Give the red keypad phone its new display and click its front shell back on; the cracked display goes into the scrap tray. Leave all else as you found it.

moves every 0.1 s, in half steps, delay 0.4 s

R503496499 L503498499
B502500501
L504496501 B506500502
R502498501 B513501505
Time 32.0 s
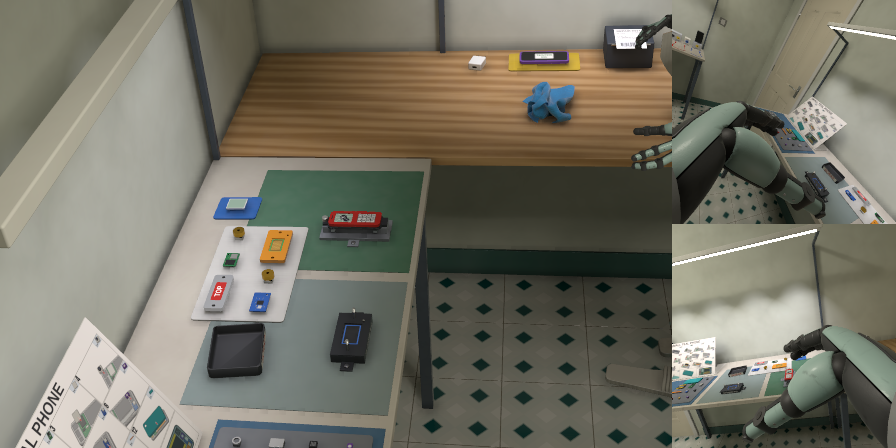C536 R633722675446546430416474548081t513490603i518589604m503590605e672764743 L605732611406523525526503596081t513510603i518411604m503411605e650693559

B520501507
L494502500 B526502509
B531502512
B537502514
B543503516
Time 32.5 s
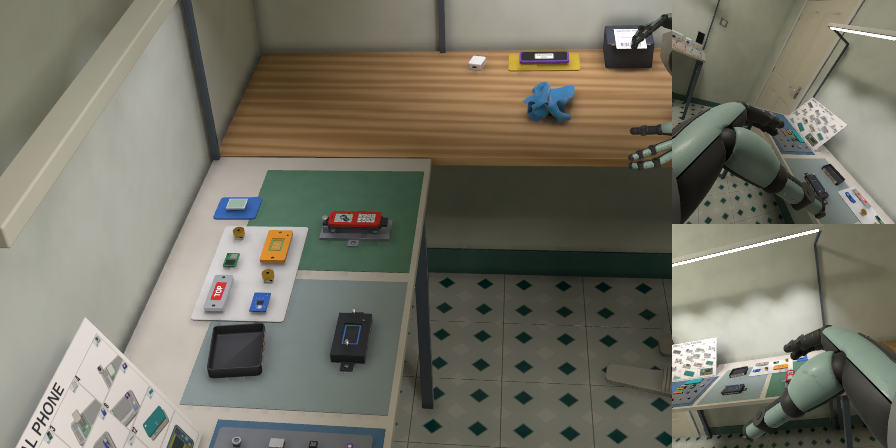C536 R629722675446546429416474547081t513490603i518589604m503590605e668764743 L603731610406523523525503597081t513510603i518411604m503411605e648693559

R502498501 B547504517
B551504519
B556504521
B559504522
B561504523
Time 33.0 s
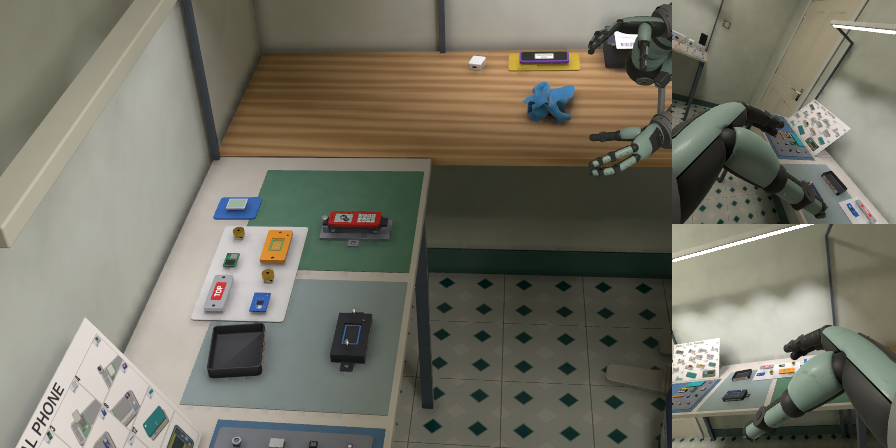C536 R607722674450546426413474543081t513490603i518589604m503590605e645764744 L584731608405523519520503598081t513510603i518411604m503411605e633693559

B564505524
B566505524
B567505524
B567505525
B567505525
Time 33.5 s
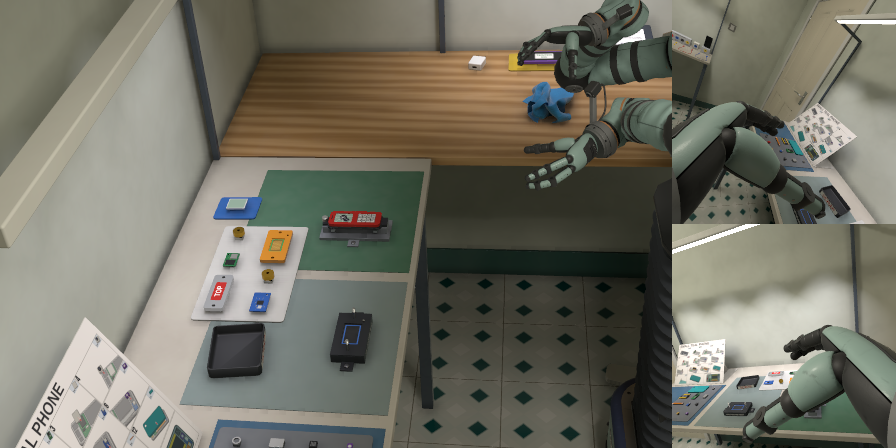C536 R573722670457546422410474535081t513490603i518589604m503590605e606764743 L555732602403524511512503599081t513510603i518411604m503411605e610693557

B565505524
B564505524
B562505523
B560505522
B556504521
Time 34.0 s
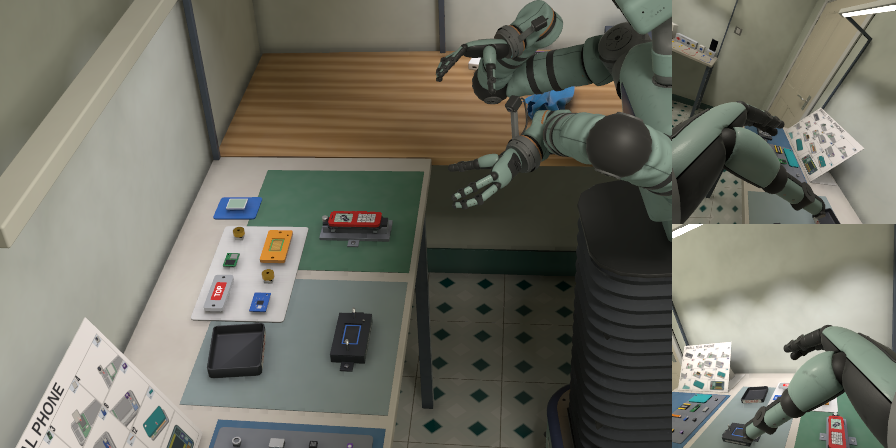C536 R534722661464546419407474526081t513490603i518589604m503590605e560764737 L522732592403524501502503600081t513510603i518411604m503411605e582693552

B552504519
B548503518
B543503516
B538503514
B532502512
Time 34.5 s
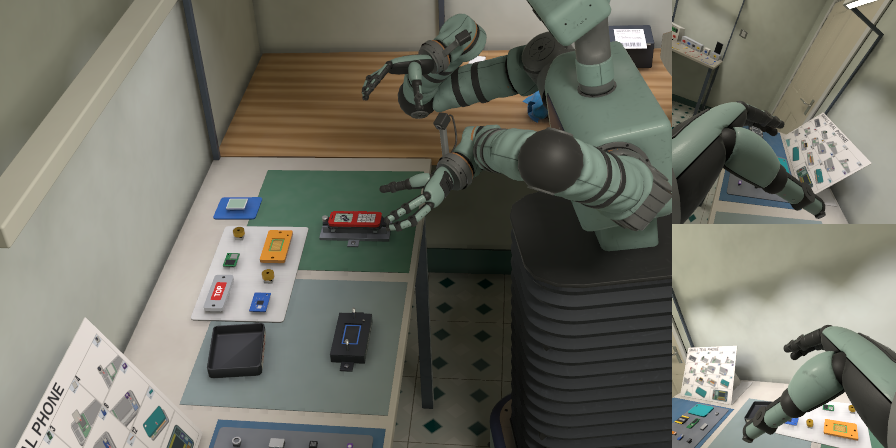C536 R500722650471546416405474518081t513490603i518589604m503590605e519764728 L494732580403524493494503600081t513510603i518411604m503411605e557693546

B526501510
B520501507
B514501505
B508501503
hold
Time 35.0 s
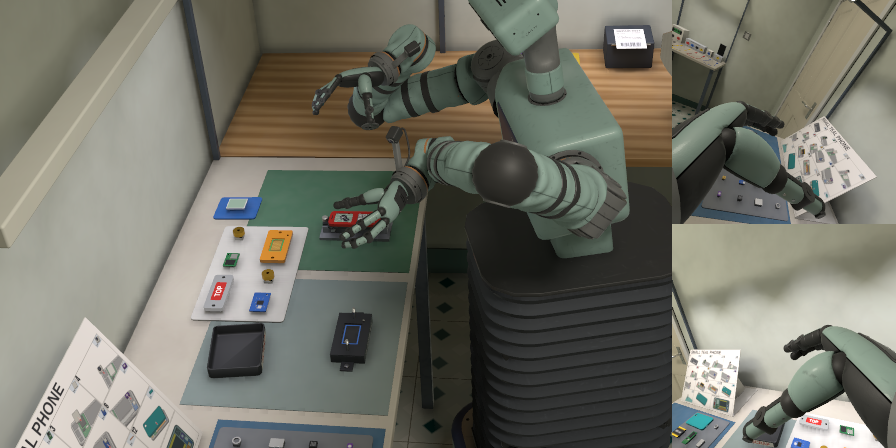C536 R478722642476546414404474513081t513490603i518589604m503590605e492764720 L477732571404524488488503599081t513510603i518411604m503411605e540693540

hold
hold
hold
hold
hold
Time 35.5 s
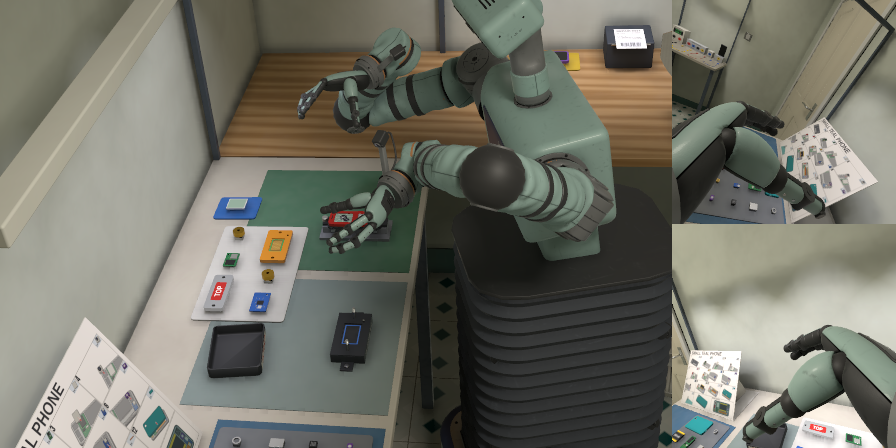C536 R474722639477546414404474512081t513490603i518589604m503590605e483764717 L473732569404524486487503599081t513510603i518411604m503411605e535693538

hold
hold
R504498501 L504498501
R502508501e500538464 L502508501e494510500
R467516546511520510500e511602383 L499522502e491522501
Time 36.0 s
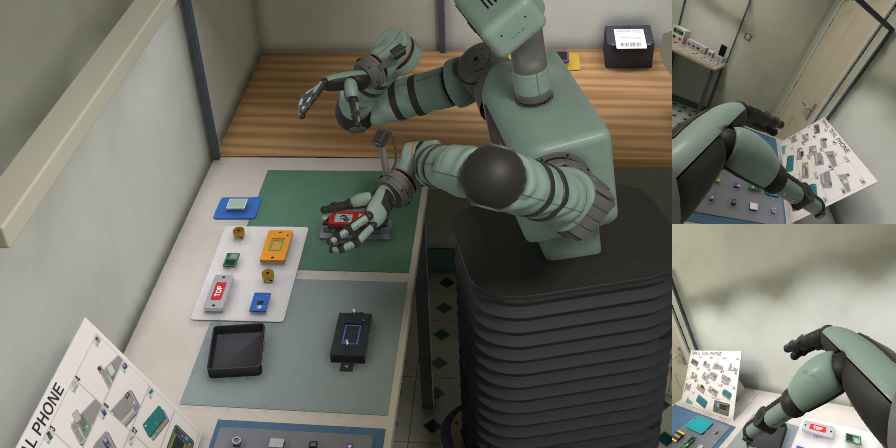C536 R474722639477546414404474512081t513490603i518589604m503590605e484764717 L473732569404524486487503599081t513510603i518411604m503411605e535693538

R483532511504506501500e546636274 L498528499e493526502
R512534466493488489500e574600259 L501518498e499516502
Re550536371 L507502498
R511494493 L510492501
hold
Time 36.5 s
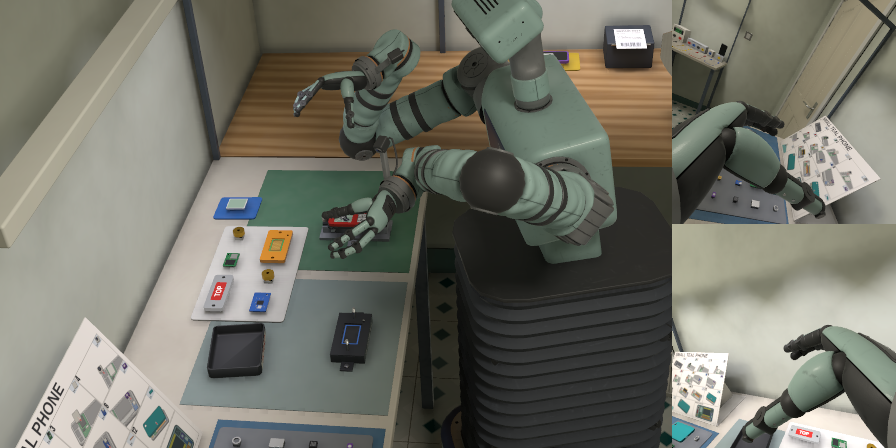C536 R470725645471548417406471517081t513490603i518589604m503590605e485775706 L473736570404524486487504599081t513510603i518411604m503411605e534695539

hold
hold
R502498501
Ri499500500m500492500
Ri497500500m500471494
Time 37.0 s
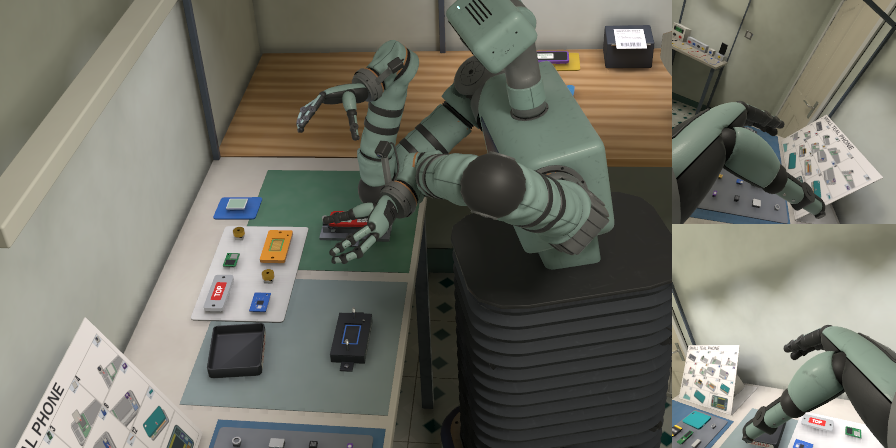C536 R472729639478546414404475512081t513490603i518589604m503590605e494787675 L474737569404523486487503599081t513510603i518411604m503411605e535697539

Ri496500500m501453476
Ri496500500m502458464
Rm502476467
hold
hold
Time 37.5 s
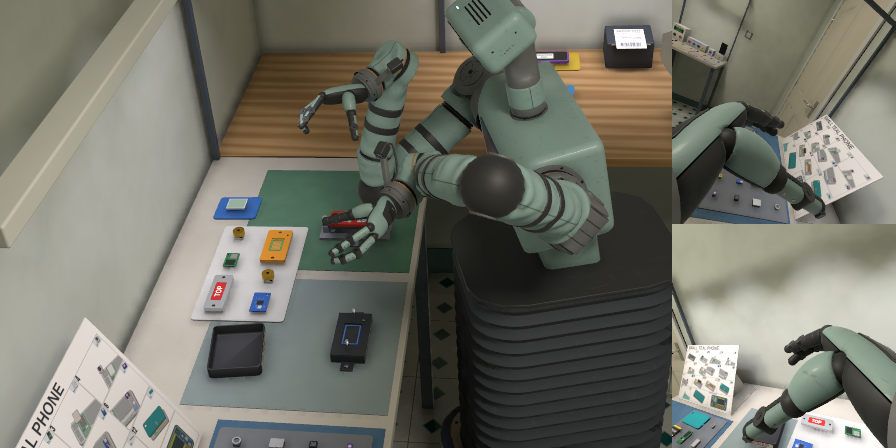C536 R472729639478546414404475512077t513490603i516589604m503571603e494787675 L473737569404524486487503599081t513510603i518411604m503411605e534697539

Rm500499495
hold
Li499500500m500508500
Li497500500m500529494
Li496500500m501547476
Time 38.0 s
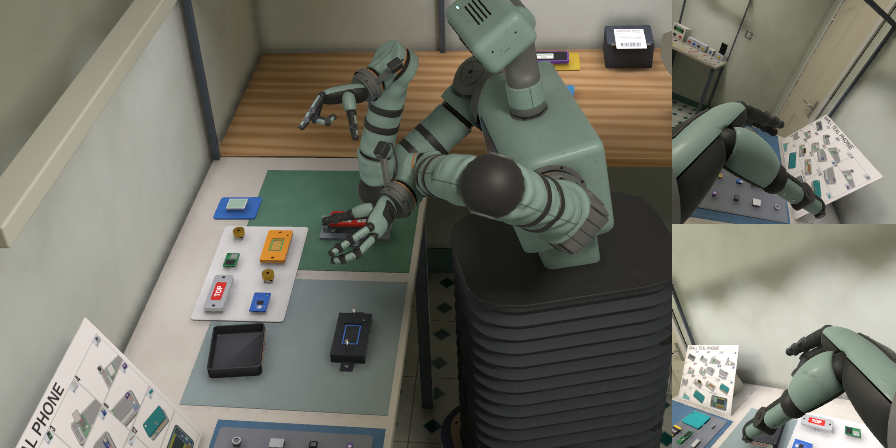C536 R472729639478546414404476512060t513490603i513588604m505537566e494787675 L473737569404524486487503599081t513510603i518411604m503411605e534697539

Li496500500m502542464
Lm502524467
hold
Lm500502493
Lm500501495
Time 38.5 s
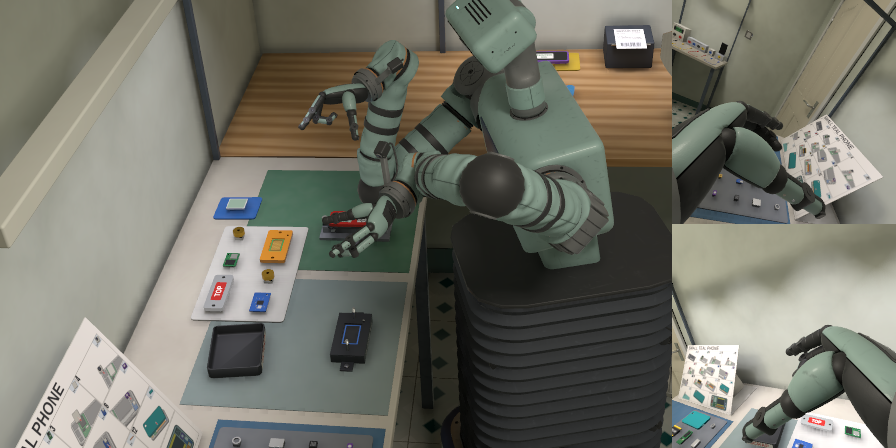C536 R472729639478546414404475512060t513489603i513588604m505536563e494787675 L473737569404524486487503599068t513510603i515411604m503449592e534697539

Lm500500496
L505494493505496504500
L506486477517488512500
L512480455532480524500
L519476435547470536500e545502467
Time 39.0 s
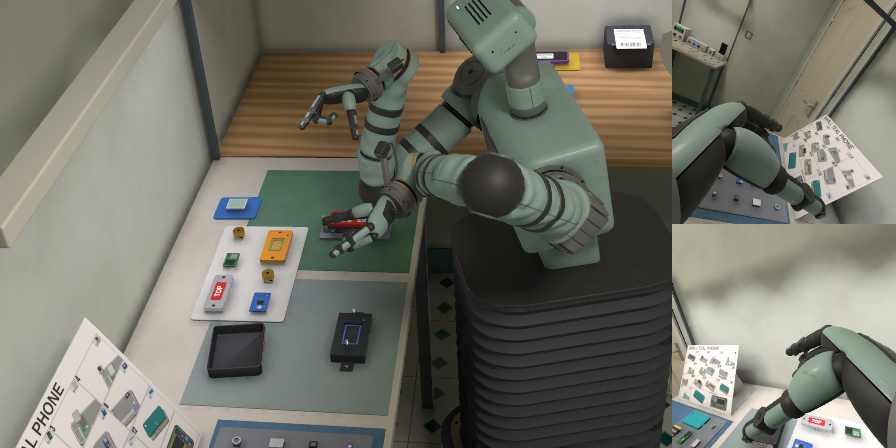C536 R472729639478546414404475512060t513489603i513588604m505536563e494787675 L473737569404524486487503599060t513511603i513412604m505464564e534697539

L527476416562460547500e561504460
L536482404577452559500e570516451
L542494398592444569500e577532444
L545512401606436578500e577552438
L544536418621428583500e571574438
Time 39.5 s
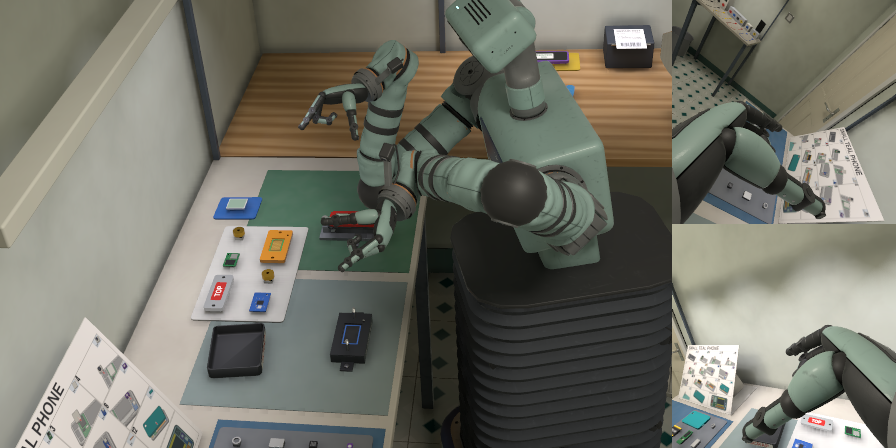C536 R472729639478546414404476512060t513489603i513588604m505536563e494787675 L476733556404509473472470591060t513511603i513412604m505463562e541697534

L532560446633424581500e559596440
L507584479638426572500e536618447
L478600515627442549500e508622458
Re499500504 L453606549603472528500e480616474
L440602574580496513500e461606484
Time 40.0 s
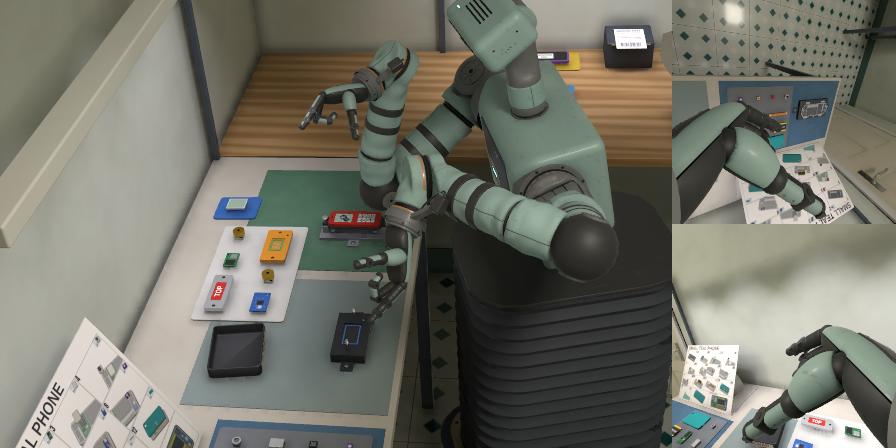C536 R472729639478546414404475512060t513489603i513588604m505536563e494787675 L487737529435505424493400499060t513511603i513412604m505463562e562710517

L434594604569508507500e442596496
L435582632562516505500e423592507
L439566655556522505500e413582518
L451556669552528502500e407568529
L467542677545530499500e407552535
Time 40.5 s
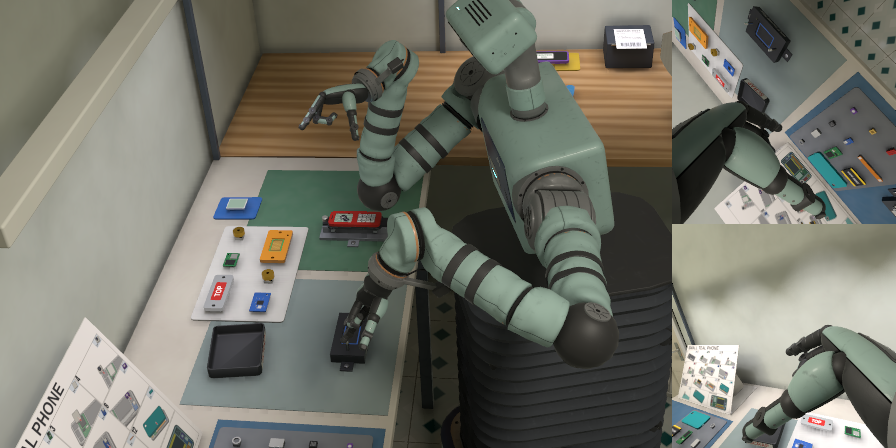C536 R472729639477547414404476512060t513489603i513588604m505536563e493787675 L478768540453566441533451419060t513511603i513412604m505463562e562741507

L484530677539532499500e406536543
L501522666532532499500e414522546
L515518651524530498500e422512547
L524514631518528498500e430504548
L529512610513526498500e443498541
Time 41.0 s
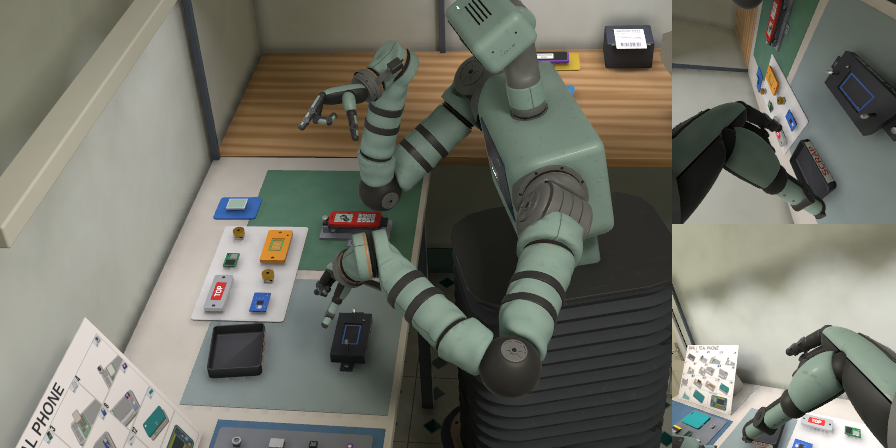C536 R472729639477546414404476512060t513489603i513588604m505536563e494788675 L464785587447584490513497401060t513511603i513412604m505463562e538760514

L529512587509522499500e456496535
L525508562507518498500e467494529
L518506538504512499500e479496518
L512504519e490502511
L506498506500502500500e496500505
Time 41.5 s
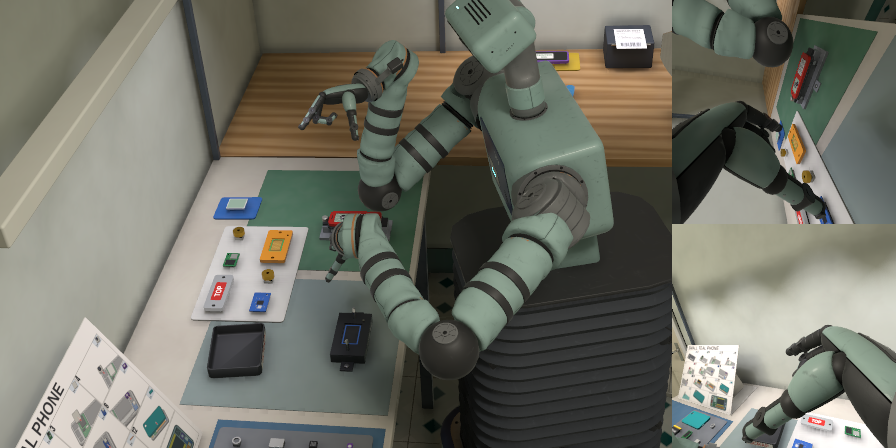C536 R472729639478546414404475512060t513489603i513588604m505536563e494787675 L469790625451585520488516402060t513511603i513412604m505463562e517762527

hold
L502498501
hold
hold
R502500505504498501500e497504514
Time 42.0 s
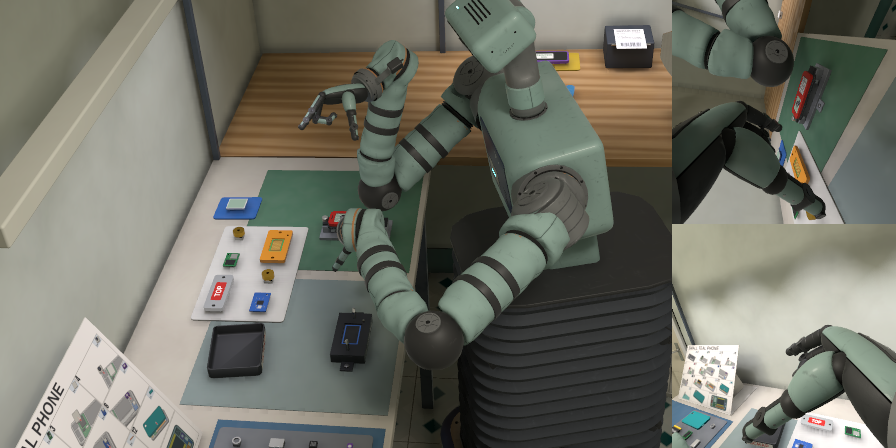C536 R472729639478546414404475512060t513489603i513588604m505536563e494787675 L472791632453585525481518404060t513511603i513412604m505463562e511761531

R500510506513492507500e493508532
R498524512525488513500e490514552
R495540520536482519500e489516574
R495550526545476522500e490516596
R496562535553468523500e495514617
R500574542557462524500e506508634
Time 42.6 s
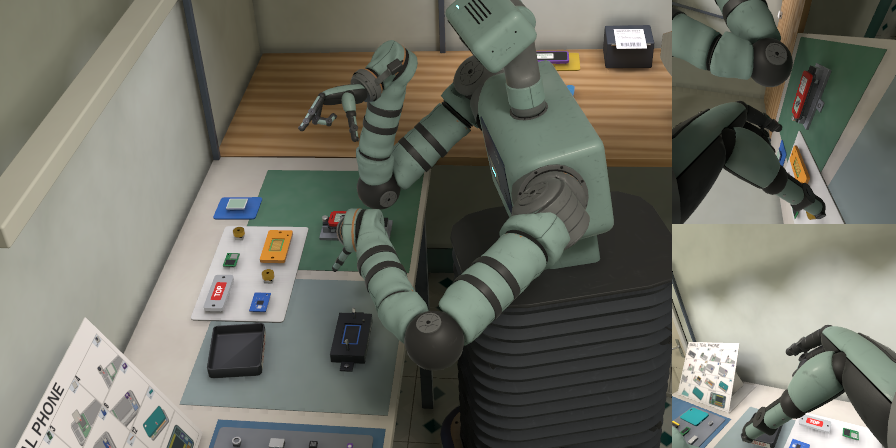C536 R472730639479550416404473508060t513489603i513588604m505536563e493788678 L472791632453585525481518404060t513511603i513412604m505463562e511761531

R507580553560456523500e518500646
R512582562560452521500e528486654
R518578568557448518500e542470653
R524574570552446514500e552456648
R528564571545448512500e560440636
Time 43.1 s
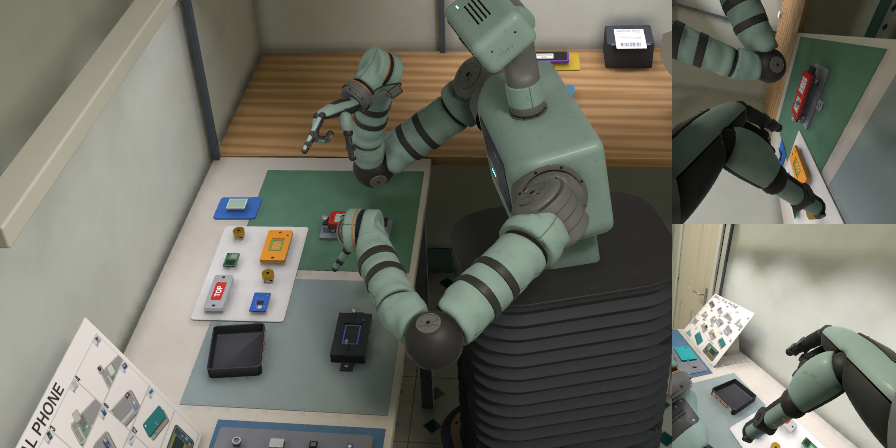C536 R471748648484579441415459469060t513489603i513588604m505536563e492792707 L472791632453585525481518404060t513511603i513412604m505463562e511761531

R529552568535452508500e563430617
R527540561528456506500e559422597
R524530551522462504500e555420579
R521520543516468503500e548424557
R516512533511476504500e539434541
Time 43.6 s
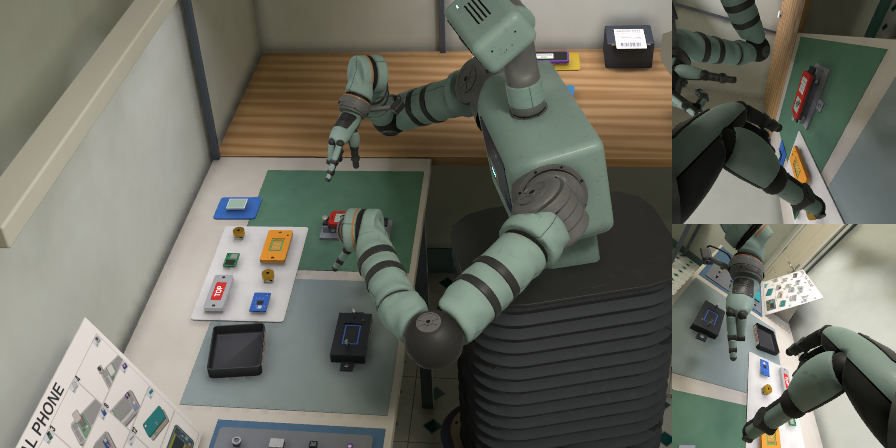C536 R476770667487597481449477417060t513489603i513588604m505536563e505782748 L472791632453585525481518404060t513511603i513412604m505463562e511761531

R513508524508482503500e529450527
R507502515506488502500e516466514
R504498506e505484504
R504498501
hold
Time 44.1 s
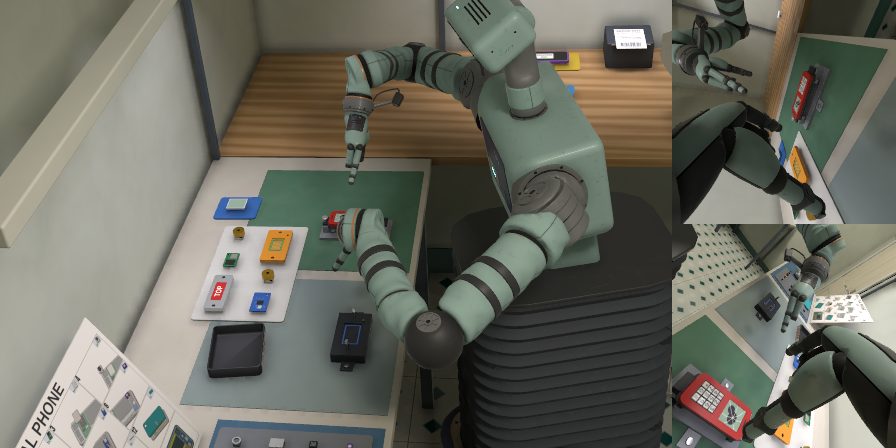C536 R482778681487599495480492402060t513489603i513588604m505536563e520762768 L472791633453585525481518404060t513511603i513412604m505463562e511761531

hold
hold
hold
hold
R504494499
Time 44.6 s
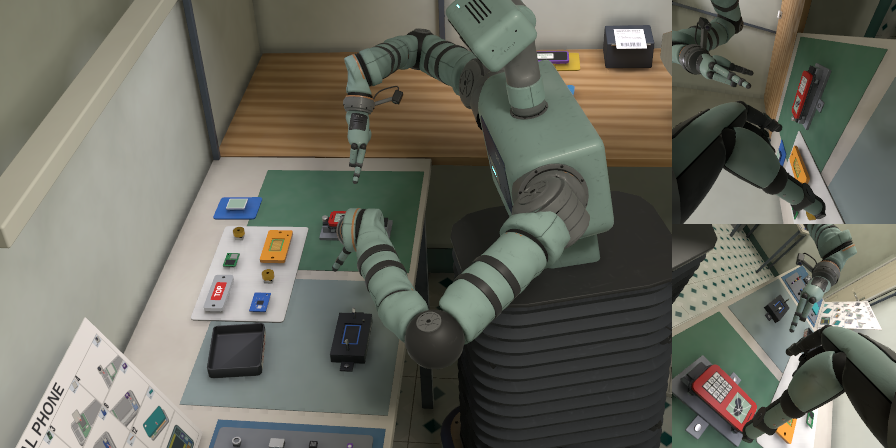C536 R483779683486599497486495401060t513489603i513588604m505536563e523757770 L472791632453585525481518404060t513511603i513412604m505463562e511761531

hold
R503496499
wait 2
R497520497501500496500t500502501i500498501
R493546495503500491500t500507501i500493499
R487566493502500488500t500510498i500489494
R484576492503500486500t500512494i500494497
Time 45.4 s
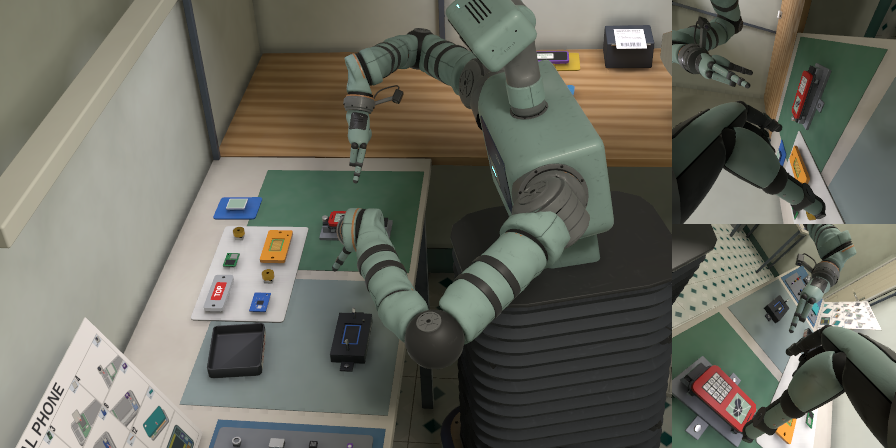C536 R483779683486599497486495401060t513489603i513588604m505536563e522756770 L472791632453585525481518404060t513511603i513412604m505463562e511761531

R486576493505500487500t501508496i500497498
R490570492503500491500t502513503i501488502m500500498e493552478
R498554495t497489501i500498497m500501500e503546486
R503540499t499491499e508532490
R502530501m500500501
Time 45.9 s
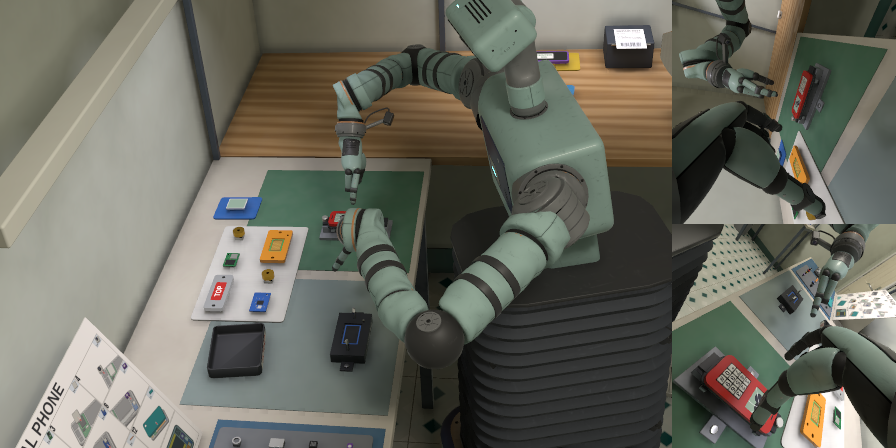C536 R480795682497600499486498401042t513503602i513578601m505536563e520765767 L472791632453585525481518403060t513511603i513412604m505463562e511761531

R502524501t499500494
R503520499t500507495i500497500
R503516499t501524499i502480497m500500498
Rt500498500i500501500m500500499
Rt500497498i500503500
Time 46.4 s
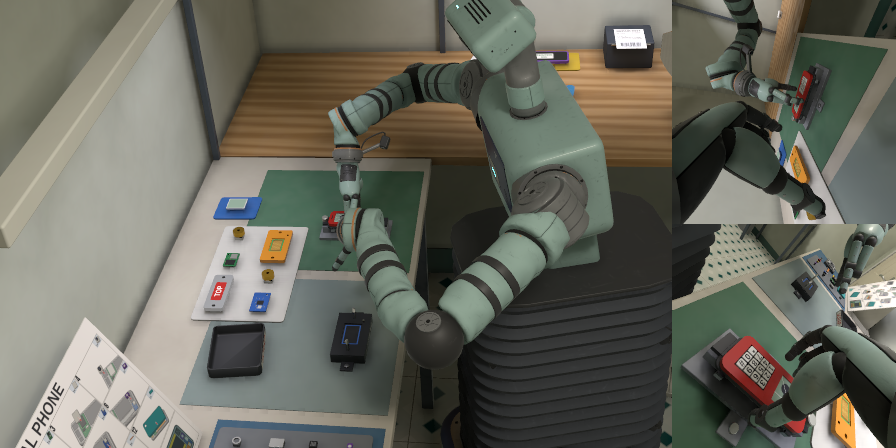C536 R479809681500600499485499401044t513499604i513575599m505537563e521775764 L472791632453585525481518404060t513511603i513412604m505463562e511761531

Rt498492495i499511500m500500501
Rt499496496i499505500
Rt500498498
hold
Rt500503497i500497497
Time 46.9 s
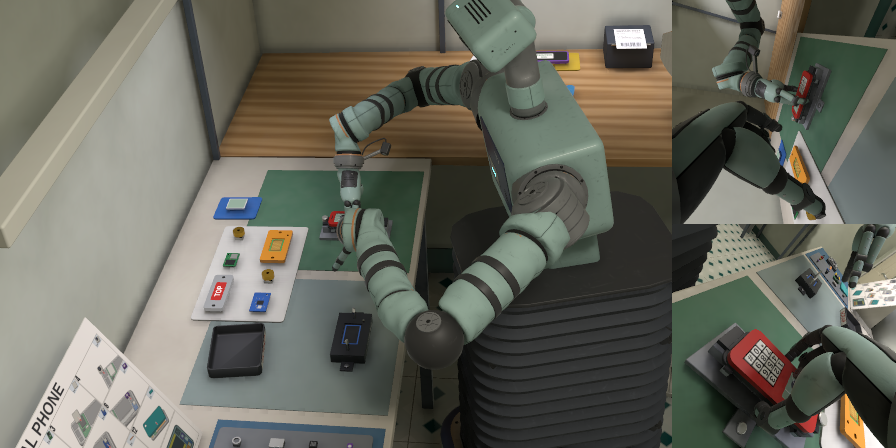C536 R479812681500600500485500401036t513505601i513572599m505537562e522778763 L472791632453585525481518404060t513511603i513412604m505463562e511761531

R500498500500502500500t500509493i500491493
R499498502503502499500t501512493i501488493
Rt501510496i501490496
Rt500502502i501498501m500500499
Rt500509502i501490500m500500497
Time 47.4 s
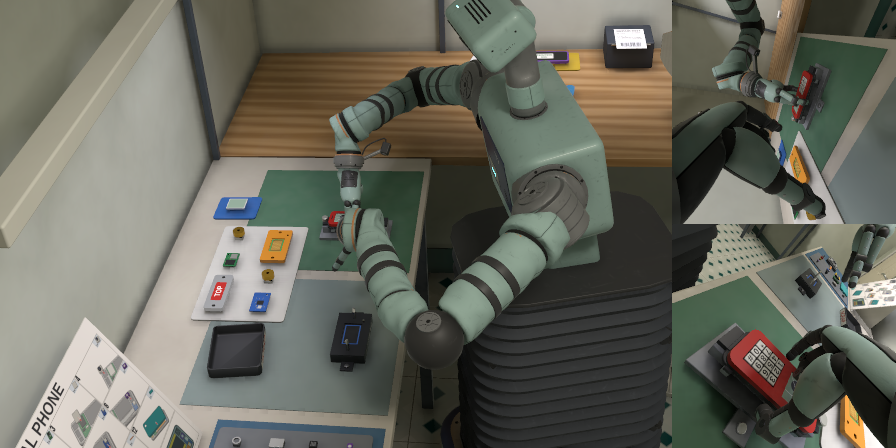C536 R479812681500600500485500401038t513504596i512574597m505537562e522778763 L472791632453585525481518404060t513511603i513412604m505463562e511761531

Rt501517499i503483496
Rt501519497i502482495m500500497
Rt501518496i502483494m500500497
hold
Ri503483494m500500497
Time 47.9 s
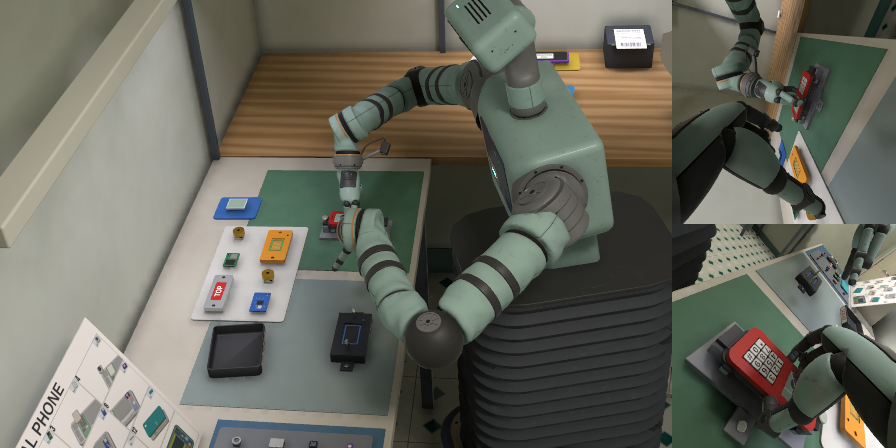C536 R478812682501600501485501401028t513511594i513567594m505537561e522777763 L472791632453585525481518404060t513511603i513412604m505463562e511761531

R503494499
R503492499
R502490501m500500498
R502486501
R503484499
R503486499t502517494i503483492m500501498
R503480499
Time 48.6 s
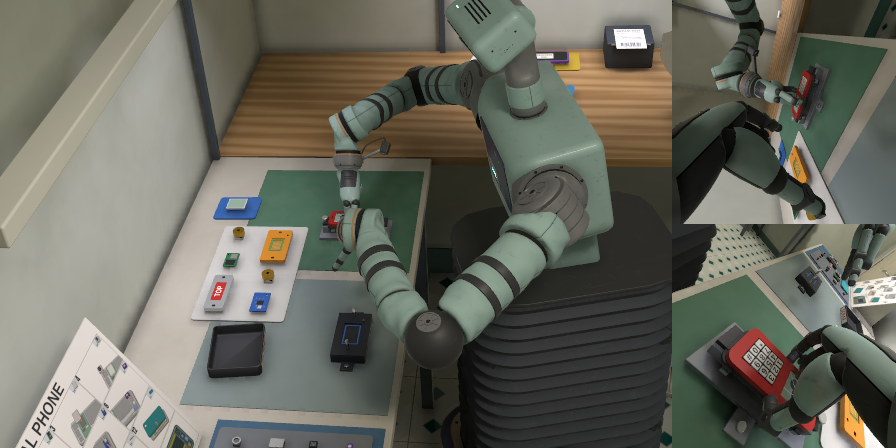C536 R479811682501600501485501401027t513512594i513566593m505537556e522777763 L472791632453585525481518404060t513511603i513412604m505463562e511761531

R503480499
R503484499i502485494
R502484501
R500488500
R501492498
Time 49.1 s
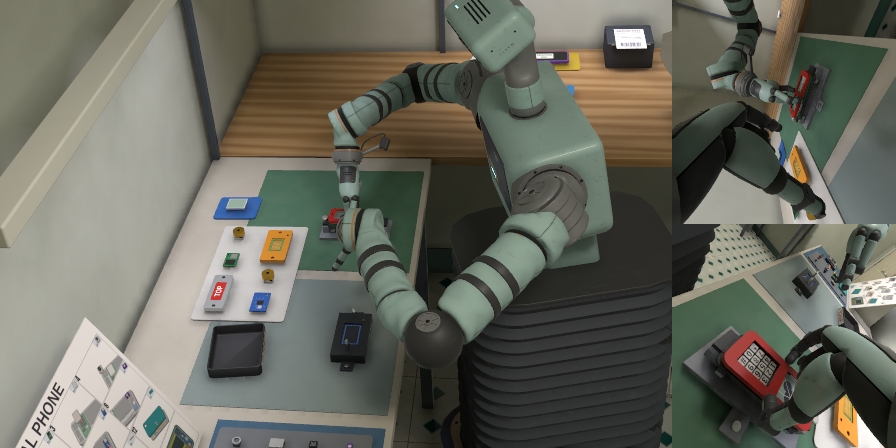C536 R478808682501600501485501401027t514512594i514565593m505538553e521775764 L472791633453585525481518404060t513511603i513412604m505463562e511761531

hold
hold
hold
R505478510499500502500t501514496i501488496 L501500526496500492500t500495501i500506501
R508460524t500511497i500491497 L500506555491500484500t500491500i500511495
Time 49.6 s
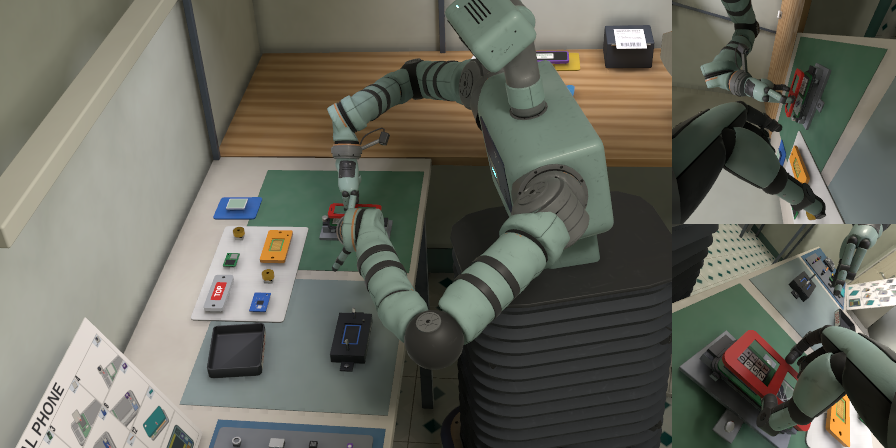C536 R478805682501600501485501401027t514512594i514565593m505538553e520773764 L472791632453585525481518404060t513511603i513412604m505463562e511761531

R513466553501500504500t500509497i500493498e540464531 L499510582487500476500t500489495i500512491
R521478579502500505500t499507498i500494499e570460542 L499512599485500471500t500487489i500509489
R525482592504500508500t500506498i501495499e585456541 L499512606483500469500t500488487i500508489
R523480591504500508500t500505499i501495499e586464532 L500512604483500469500t500490491i500503494
R524482589504500506500t500509496i501491497e584484521 L500514602485500471500t500496495i500503496
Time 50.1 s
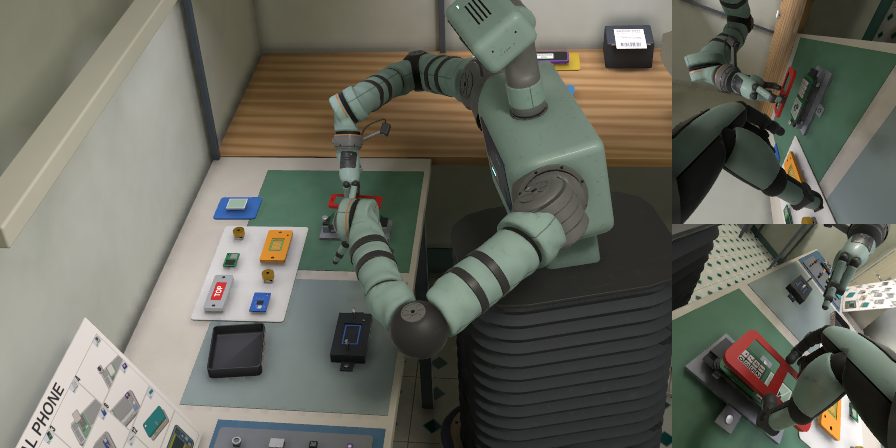C536 R479800685499600501485500401027t514512593i513566592m505538553e521769766 L472793640461590521482515403048t513504604i513423605m505463562e506761537

R524482589504500506500 L499516599487500472500t500497498i500502499
R524482589504500506500 L497522586489500477500t500497499i500504499
R522482588504500506500t500508497i501492497 L499532568491500482500t500499500i500502500
R518484574504500506500 L502532543t500498500i500502500
R516488557 L501528522t501500500i500500501
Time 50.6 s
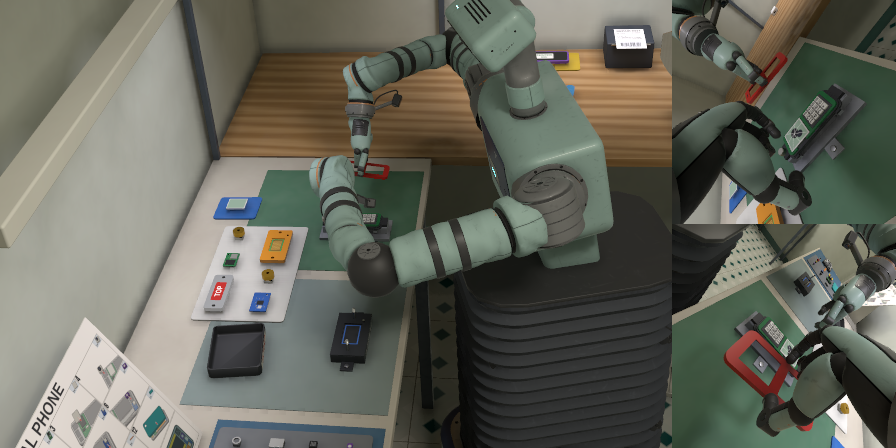C536 R485796710492600503484502401027t514512592i513566593m505538553e544760775 L472798669489599506485504401029t513489591i513432591m505463562e490756570

R511492529502500501500 L500516506t501500500
R504496508502500501500t499506498 Lt500501500i500499500
hold
Lt499500500
hold
